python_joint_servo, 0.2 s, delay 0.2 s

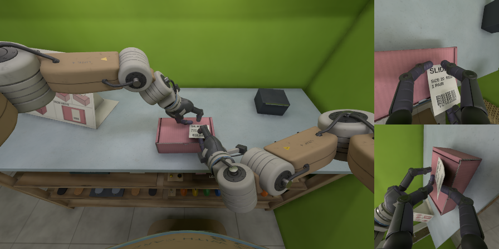R joints 70 18 -107 131 0 -101 -80, 386 -46 124, 85 20 -49, -48 -10 -87, 14, tips 0 -15 146, 0 15 147. L joints 94 8 -101 82 -48 -4 -103, 481 -26 95, 27 -46 -85, -1 -88 48, 15, tips 0 17 146, 0 -15 146. Torso joints 487. Base. Head 0 50. Camera 96 0 532, 64 0 -77, 0 -100 0
right.servo_j([1.219, 0.309, -1.863, 2.291, 0.005, -1.755, -1.396])
right.gripper.move(0.014)
right.move_thumb(0.000, -0.015, 0.146)
right.move_index(0.000, 0.015, 0.147)
left.servo_j([1.641, 0.143, -1.766, 1.429, -0.845, -0.074, -1.792])
left.gripper.move(0.015)
left.move_thumb(0.000, 0.017, 0.146)
left.move_index(0.000, -0.015, 0.146)
torso.move(0.487)
base.move(0.000, 0.000, 0.000)
head.move(-0.001, 0.873)

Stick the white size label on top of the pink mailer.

right.servo_j([1.219, 0.307, -1.862, 2.294, 0.006, -1.760, -1.398])
right.gripper.move(0.006)
right.move_thumb(0.000, -0.008, 0.146)
left.servo_j([1.658, 0.153, -1.755, 1.440, -0.861, -0.060, -1.785])
left.gripper.move(0.049)
left.move_index(0.000, -0.048, 0.151)
